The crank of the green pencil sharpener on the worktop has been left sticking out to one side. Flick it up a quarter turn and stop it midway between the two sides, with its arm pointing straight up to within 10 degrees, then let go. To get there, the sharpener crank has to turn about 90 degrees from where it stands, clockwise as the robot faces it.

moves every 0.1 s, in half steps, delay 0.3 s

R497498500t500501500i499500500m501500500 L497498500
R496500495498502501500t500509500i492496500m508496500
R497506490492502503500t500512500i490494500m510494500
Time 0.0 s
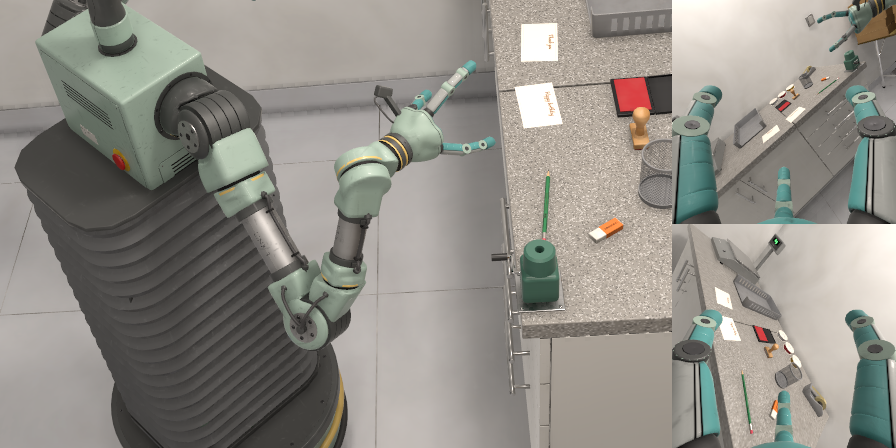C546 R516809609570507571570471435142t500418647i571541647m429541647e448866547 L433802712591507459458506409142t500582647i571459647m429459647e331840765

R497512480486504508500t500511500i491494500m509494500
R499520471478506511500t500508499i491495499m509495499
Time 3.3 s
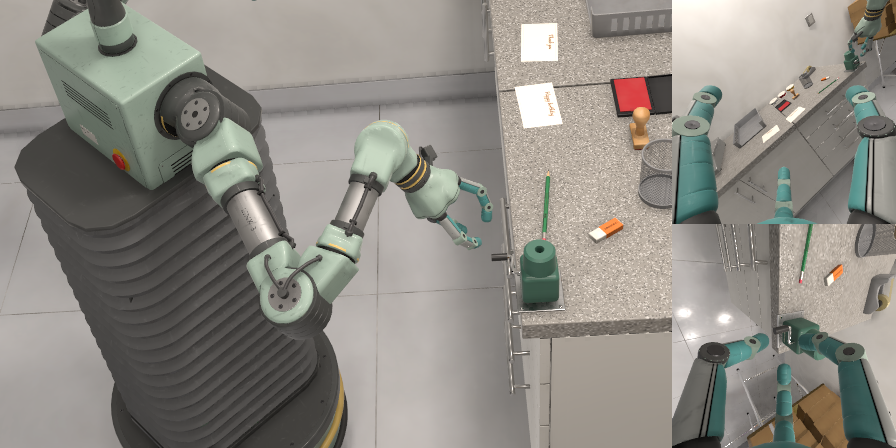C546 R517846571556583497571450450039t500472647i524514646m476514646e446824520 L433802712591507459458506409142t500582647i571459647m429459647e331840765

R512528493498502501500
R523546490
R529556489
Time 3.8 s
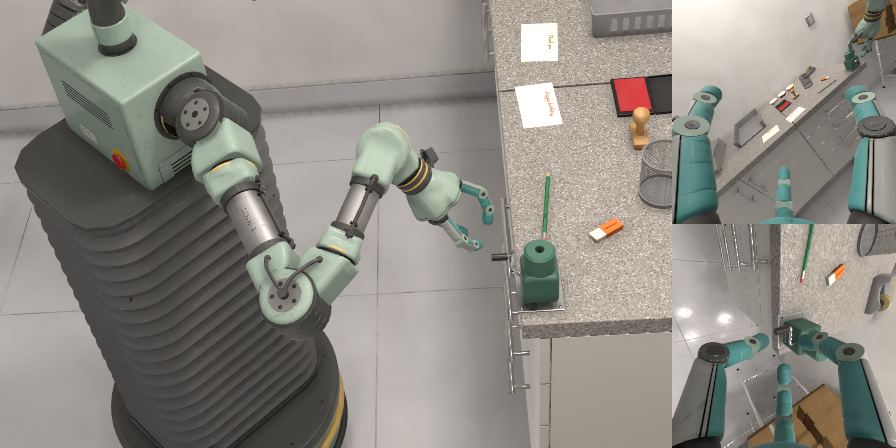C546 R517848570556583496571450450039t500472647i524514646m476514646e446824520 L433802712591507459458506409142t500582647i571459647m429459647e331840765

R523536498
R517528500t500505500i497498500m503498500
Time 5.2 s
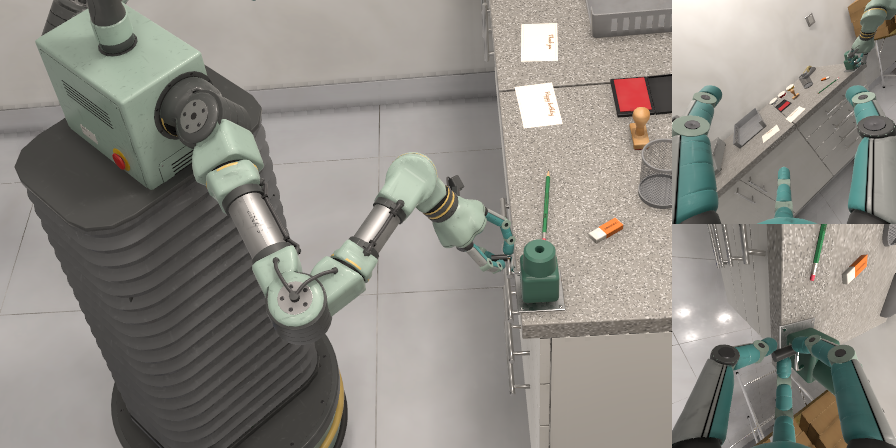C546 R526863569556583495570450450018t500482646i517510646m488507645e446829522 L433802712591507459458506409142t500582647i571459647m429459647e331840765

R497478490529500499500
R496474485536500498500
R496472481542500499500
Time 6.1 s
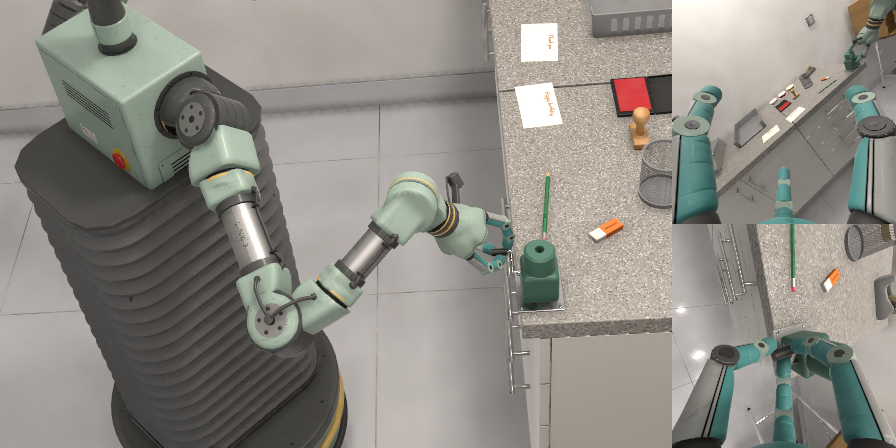C546 R526857567556579524570470436017t500482647i515509646m488507645e437841523 L433802713591507459458506409142t500582647i571459647m429459647e331840765

R497498470537500500500
R498500474530500500500
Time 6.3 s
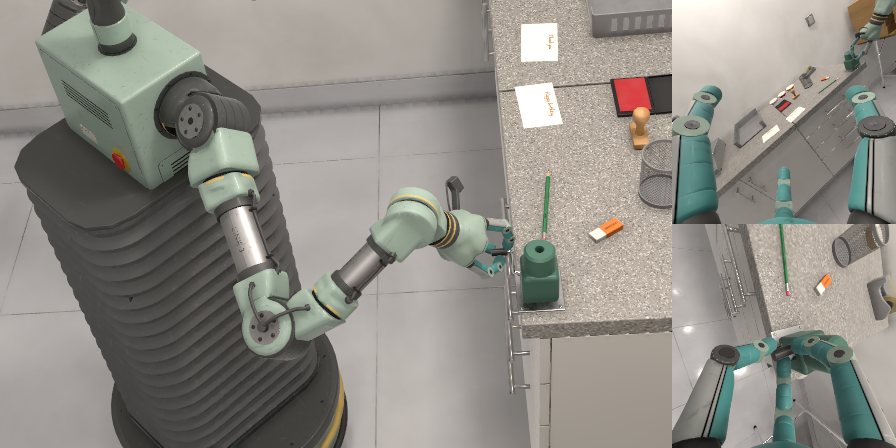C546 R526855565557575535570478432017t500482647i515509646m488507645e435846525 L433802713591507459458506409142t500582647i571459647m429459647e331840765

R497502480522500499500
R499502488513500500500i498497499m502498498
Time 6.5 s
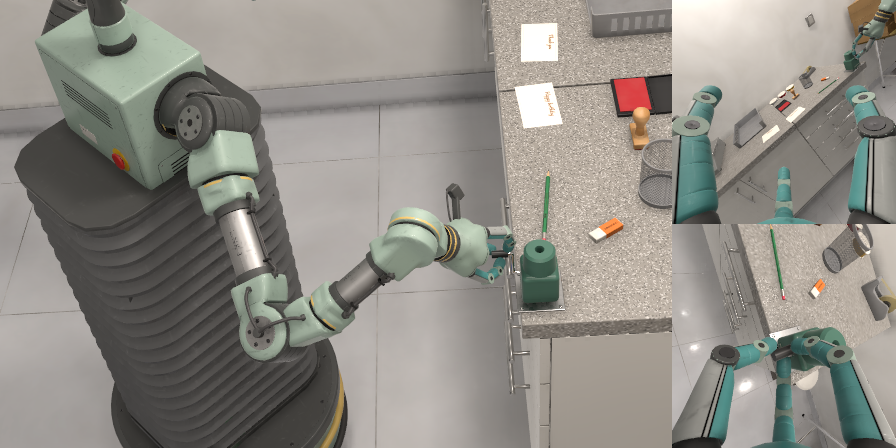C546 R526854562557569544570487430017t500482647i515509646m488507645e433849526 L433802712591507459458506409142t500582647i571459647m429459647e331840765

hold
hold
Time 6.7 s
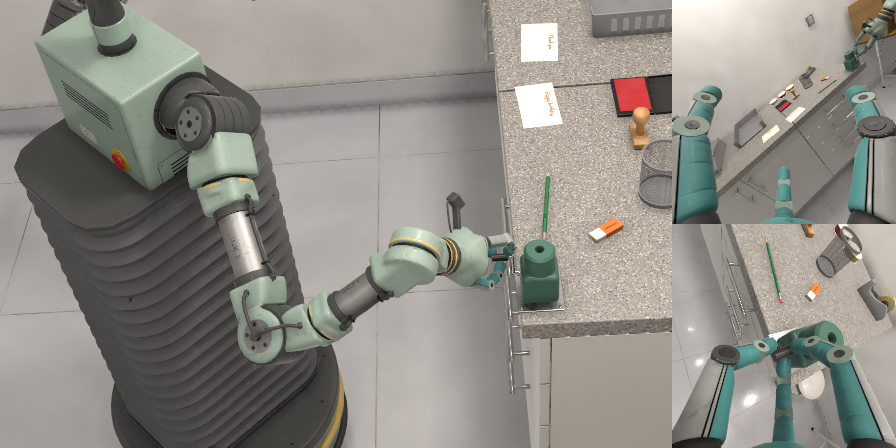C546 R526853560557565550570493429017t500482647i515509646m488507645e432851527 L433802712591507459458506409142t500582647i571459647m429459647e331840765

hold
R498498504494500499500i497500499
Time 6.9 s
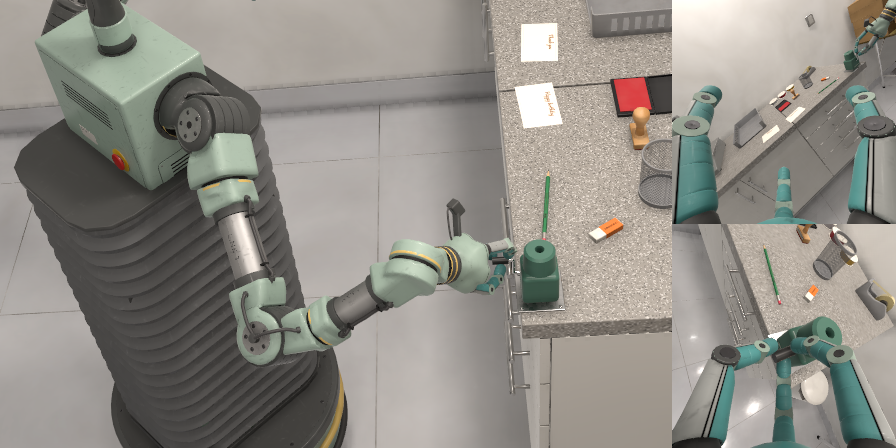C546 R526853559558561554570498428016t500483646i515508646m487507645e432853528 L433802712591507459458506409142t500582647i571459647m429459647e331840765

R498498507487500500500
R497498510i496501500m503498499
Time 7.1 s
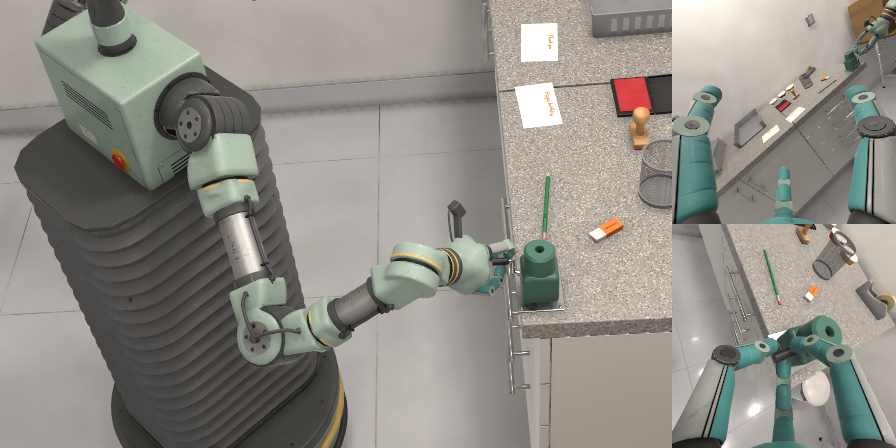C546 R526854559557561555570499428016t500484646i516507646m488506645e432853528 L433802712591507459458506409142t500582647i571459647m429459647e331840765

hold
Rm504497498
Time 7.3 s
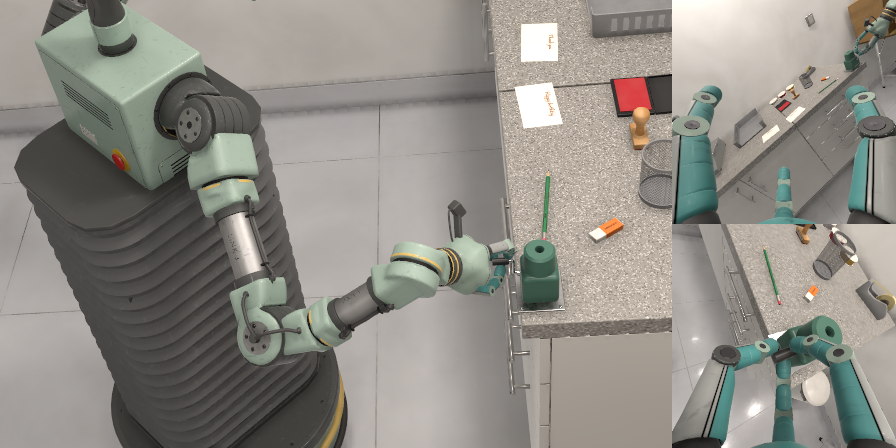C546 R526854559557561554570498428016t500484646i516507646m487506645e432853528 L433802712591507459458506409142t500582647i571459647m429459647e331840765

hold
hold
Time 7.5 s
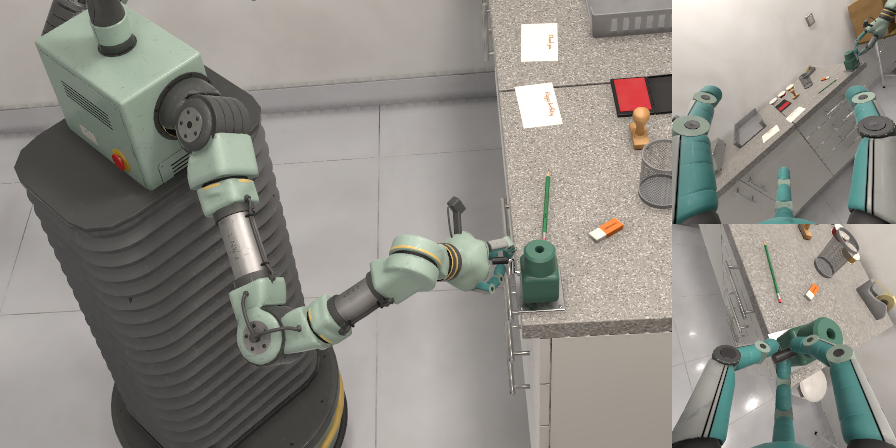C546 R526854559557563552570496428015t500484646i516507646m487507645e432852527 L433802712591507459458506409142t500582647i571459647m429459647e331840765

R497500500t500501500i498501500m502499499
R494500499t500501500i499500500m500500501
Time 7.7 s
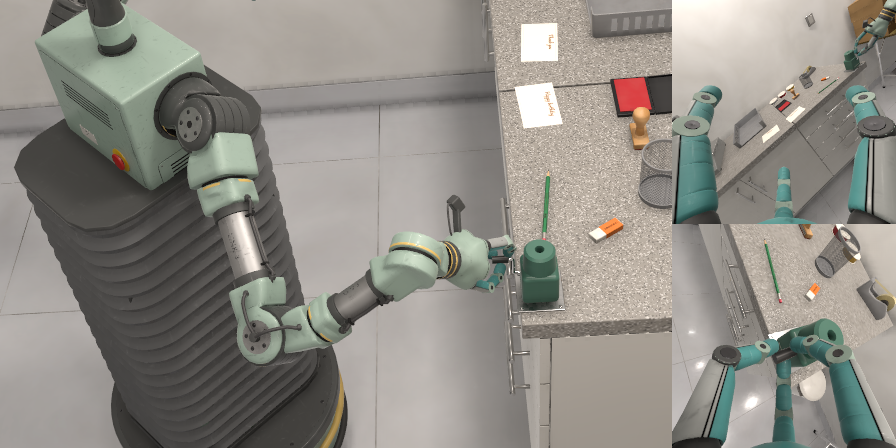C546 R526853560557564551570495428015t500484646i516508646m487507645e432852527 L433802712591507459458506409142t500582647i571459647m429459647e331840765

Rt500498500i501501500m498501500
R493500500t500497500i502502500m497501500
Rt500496500i503502500m496502500
R492496499t500492500i506505500m492504501
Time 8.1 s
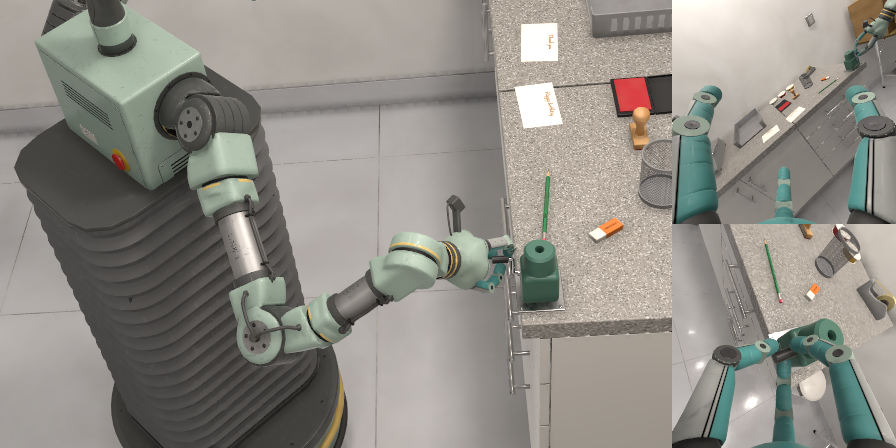C546 R526854560558564551570495428016t500484646i516508647m487507645e432852527 L433802712591507459458506409142t500582647i571459647m429459647e331840765

R489490496t500491500i507506499m492505501
R484484489i506505500m493504501
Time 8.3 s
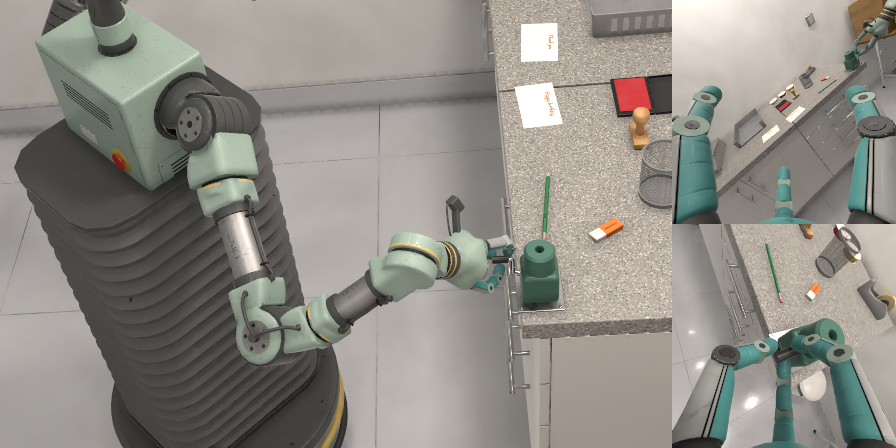C546 R526854560557564551570495428018t500483646i517508647m487508645e432852527 L433802712591507459458506409142t500582647i571459647m429459647e331840765

R476474481i503502500
R467464472
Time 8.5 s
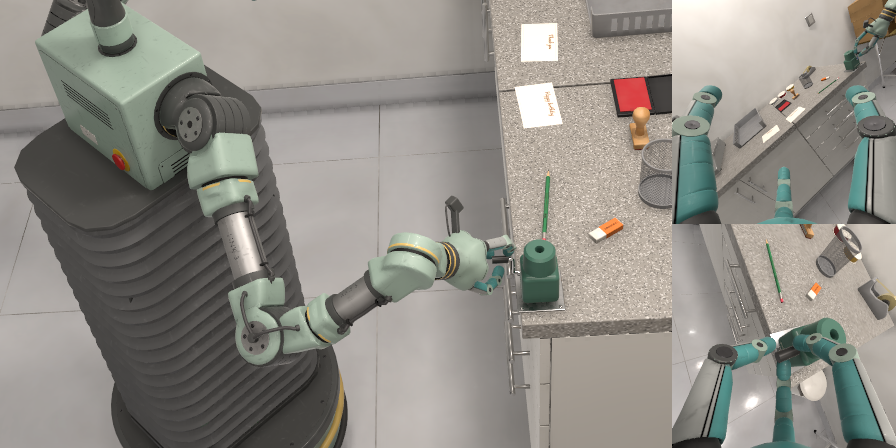C546 R525854560557564551570495428025t500479646i520510647m483509645e431852527 L433802712591507459458506409142t500582647i571459647m429459647e331840765

R455448463i499500500m499501500
R448440457e474472479
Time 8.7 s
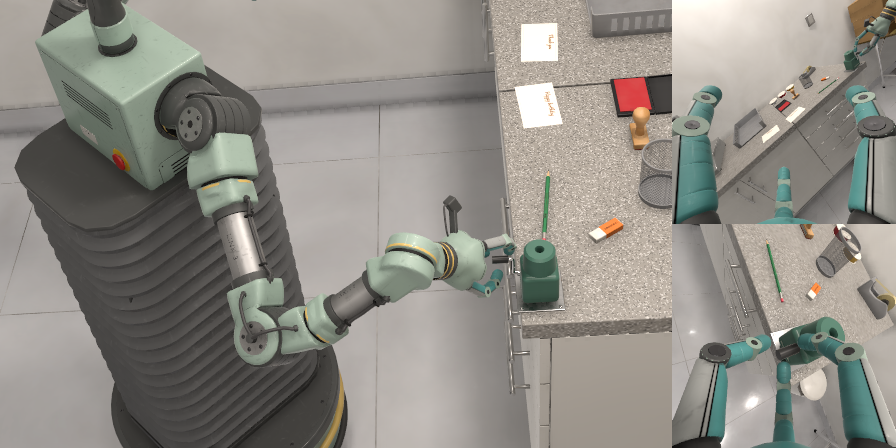C546 R524853559557564551570495428037t500474646i524514646m478512646e430851527 L433802712591507459458506409142t500582647i571459647m429459647e331840765

R448442457
R455452463
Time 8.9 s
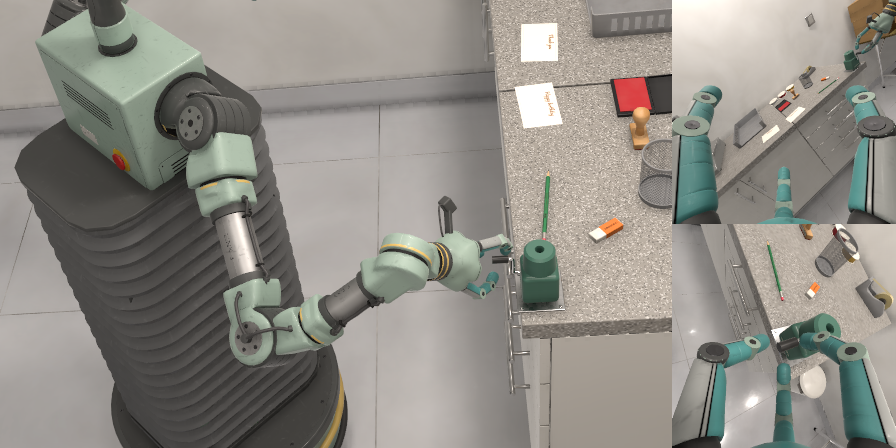C546 R522850557557564551570495428039t500473646i525514646m477513646e429850526 L433802712591507459458506409142t500582647i571459647m429459647e331840765

R468464474
R480474483
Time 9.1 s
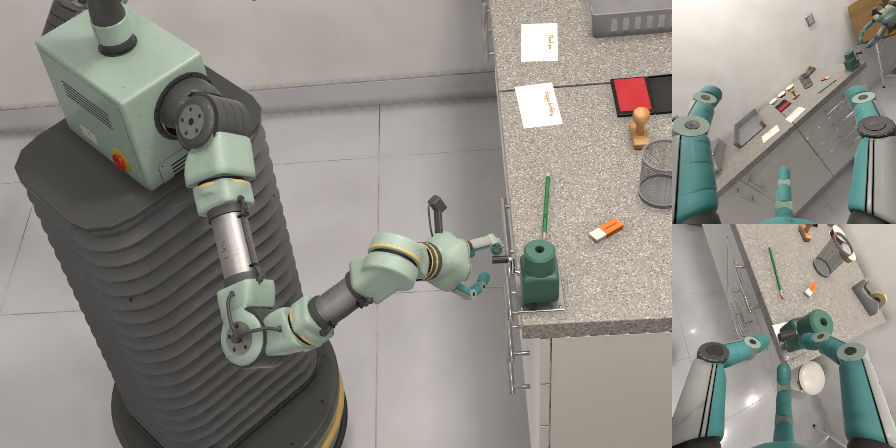C546 R517845553557564551570495428039t500473646i525514646m476513646e426847524 L433802712591507459458506409142t500582647i571459647m429459647e331840765

R488484491
hold
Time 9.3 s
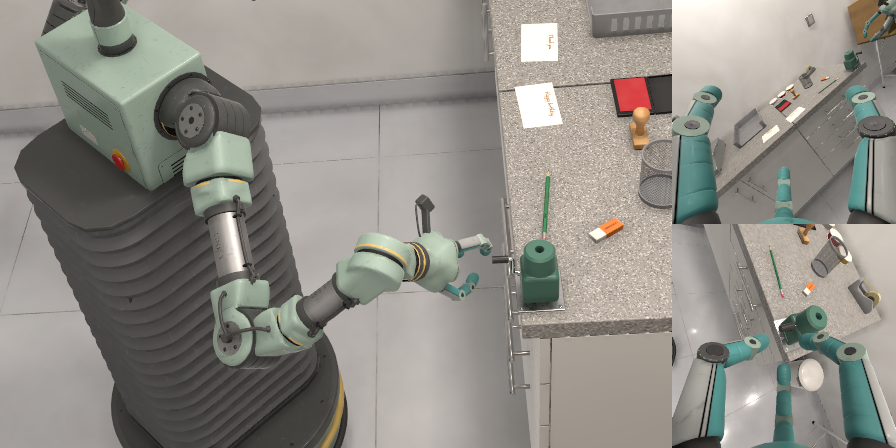C546 R513841549557564551570495428039t500473646i524514646m476514646e423845522 L433802712591507459458506409142t500582647i571459647m429459647e331840765

hold
R497498500
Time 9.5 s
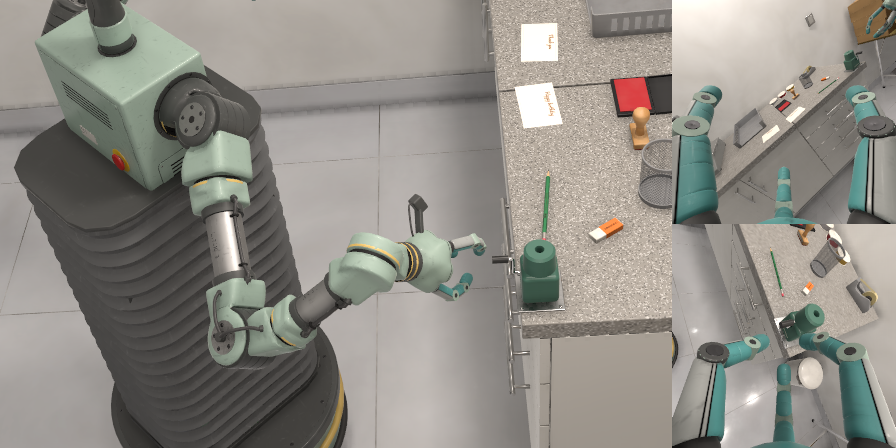C546 R511838547557564551570495428039t500473646i524514646m476514646e422843521 L433802712591507459458506409142t500582647i571459647m429459647e331840765

hold
hold
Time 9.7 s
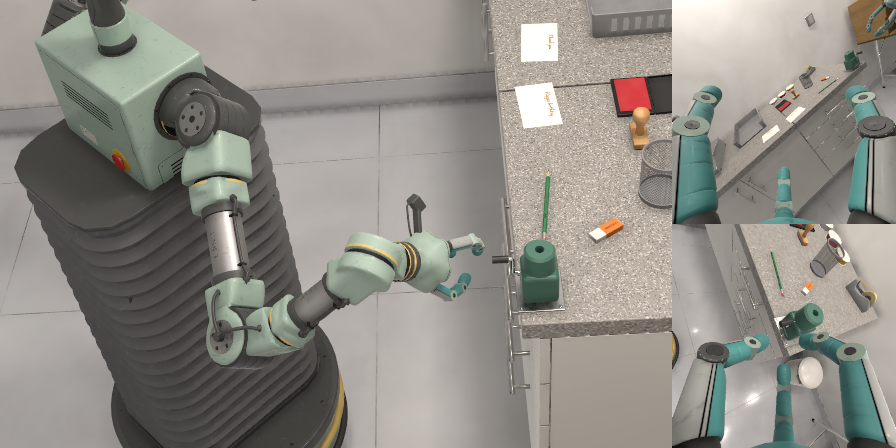C546 R511838547557564551570495428039t500473646i524514646m476514646e422843521 L433802712591507459458506409142t500582647i571459647m429459647e331840765

hold
hold
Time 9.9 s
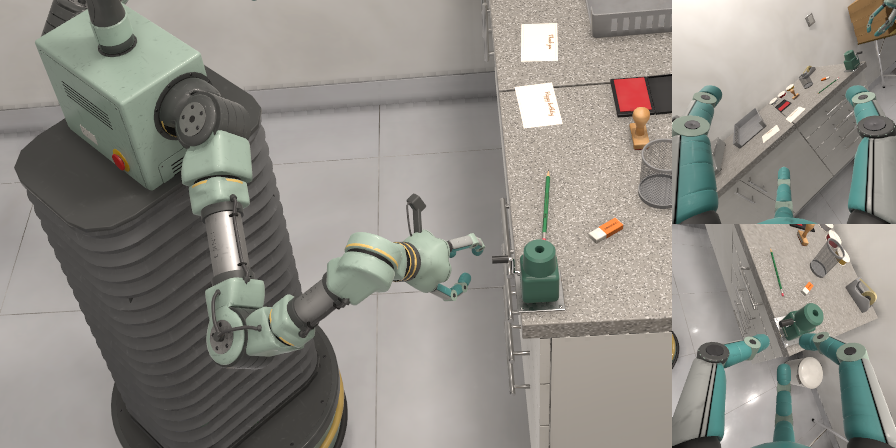C546 R511838547557564551570495428039t500473646i524514646m476514646e422843521 L433802712591507459458506409142t500582647i571459647m429459647e331840765

hold
hold
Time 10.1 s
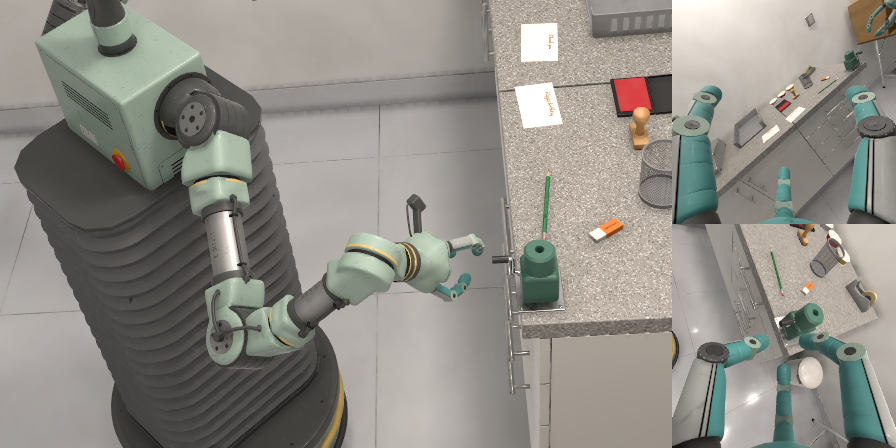C546 R511838547557564551570495428039t500473646i524514646m476514646e422843521 L433802712591507459458506409142t500582647i571459647m429459647e332840765

hold
hold
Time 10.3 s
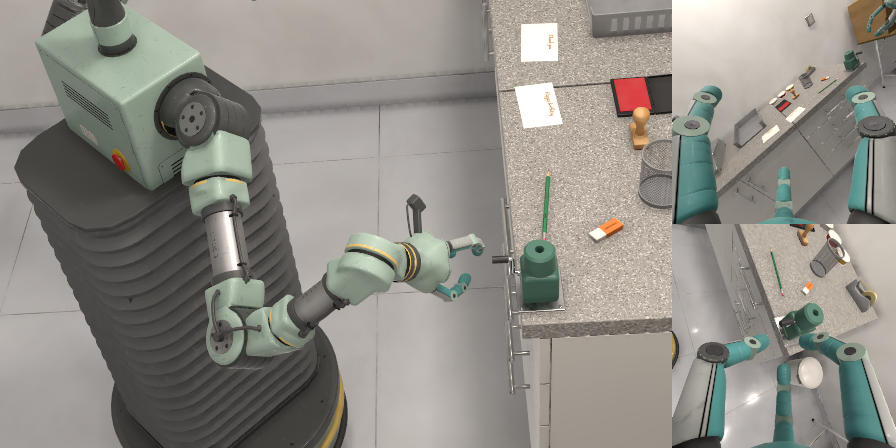C546 R511838547557564551570495428039t500473646i524514646m476514646e422843521 L433802712591507459458506409142t500582647i571459647m429459647e332840765

done
